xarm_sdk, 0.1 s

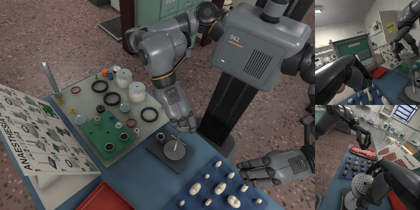R 511 -30 234, -22 10 -97, 50 87 -3, 50, tips 17 1 123, 27 90 125, 6 45 64, -14 43 56. L 529 177 235, 23 -53 -82, -84 32 -44, 0, tips 16 -38 124, 24 -49 124, 6 -50 124, -13 -51 121. Base. Camera 849 101 723, -53 -35 -77, -62 78 7
right.set_servo_cartesian([511.4, -29.8, 234.1, -178.3, -13.9, 149.6])
right.set_gripper_position(442)
right.move_thumb(17.2, 0.6, 123.5)
right.move_index(27.5, 89.5, 124.9)
right.move_middle(5.6, 44.5, 63.6)
right.move_ring(-13.6, 42.7, 56.1)
left.set_servo_cartesian([529.5, 177.3, 235.2, -152.0, -21.8, -121.7])
left.set_gripper_position(0)
left.move_thumb(15.6, -38.1, 123.5)
left.move_index(23.6, -49.0, 124.3)
left.move_middle(5.6, -50.1, 124.0)
left.move_ring(-13.0, -51.5, 121.0)
base.move(0.0, 0.0, 0.0)

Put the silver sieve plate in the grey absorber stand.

right.set_servo_cartesian([511.6, -29.7, 225.0, -178.3, -13.9, 149.6])
right.set_gripper_position(306)
right.move_thumb(18.3, 10.3, 124.0)
right.move_index(26.7, 80.7, 125.0)
right.move_middle(5.6, 44.6, 63.6)
right.move_ring(-13.5, 42.8, 56.0)
left.set_servo_cartesian([529.4, 177.2, 235.3, -152.0, -21.8, -121.7])
left.move_thumb(16.0, -41.2, 122.7)
left.move_index(23.6, -50.7, 124.2)
left.move_middle(5.6, -49.9, 123.3)
left.move_ring(-13.5, -52.1, 121.1)
